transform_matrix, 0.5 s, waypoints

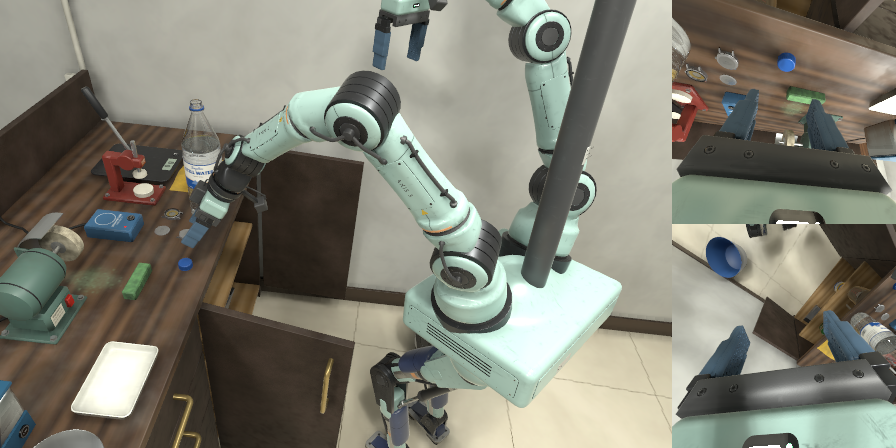R 296 31 1219, 0 0 -100, 0 100 0, 94. L 406 471 889, 32 42 -85, -77 64 2, 62. Camera -327 770 1548, 55 -54 -63, -65 -76 8
right matrix: -1.000 -0.001 0.001 0.296 -0.001 1.000 0.000 0.031 -0.001 0.000 -1.000 1.219; gripper: 0.094
left matrix: -0.552 -0.769 0.324 0.406 -0.643 0.639 0.421 0.471 -0.531 0.024 -0.847 0.889; gripper: 0.062

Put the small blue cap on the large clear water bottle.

left matrix: -0.470 -0.816 0.336 0.416 -0.665 0.578 0.473 0.484 -0.581 -0.001 -0.814 0.846
